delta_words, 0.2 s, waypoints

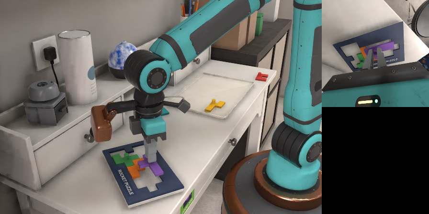R -33 494 691, 1 100 1, 33 0 -94, 11. Camera 558, -1 46 89, 100 1 0

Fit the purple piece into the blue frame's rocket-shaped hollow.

R left 1 down 9 away 1 close 11
